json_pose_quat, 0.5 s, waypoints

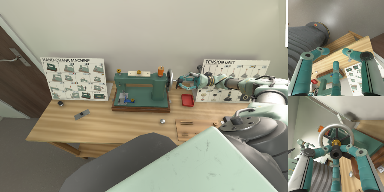R 428 -465 216, 50 87 0, -3 1 -100, 26, tips 0 -21 146, 18 11 146, -18 11 146. L 305 347 398, -1 0 -100, 50 86 0, 40, tips 0 28 146, 24 -14 147, -24 -14 146. Base. Head -28 51. Camera 91 -37 695, 55 -29 -78, -47 -88 0
{"right": {"position": [0.428, -0.465, 0.216], "rotation": [0.685, -0.681, 0.192, -0.172], "gripper": 0.026, "thumb": [0.000, -0.021, 0.146], "index": [0.018, 0.011, 0.146], "middle": [-0.018, 0.011, 0.146]}, "left": {"position": [0.305, 0.347, 0.398], "rotation": [0.003, -0.261, -0.965, 0.001], "gripper": 0.040, "thumb": [0.000, 0.028, 0.146], "index": [0.024, -0.014, 0.147], "middle": [-0.024, -0.014, 0.146]}, "base": [0.000, 0.000, 0.000], "head": [-0.486, 0.898]}

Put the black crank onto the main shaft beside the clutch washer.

{"right": {"position": [0.435, -0.452, 0.216], "rotation": [0.685, -0.680, 0.196, -0.175], "gripper": 0.011, "thumb": [0.000, -0.007, 0.140], "index": [0.000, 0.000, 0.136], "middle": [0.000, 0.000, 0.136]}, "left": {"position": [0.304, 0.347, 0.398], "thumb": [0.000, 0.027, 0.146], "middle": [-0.023, -0.014, 0.146]}}
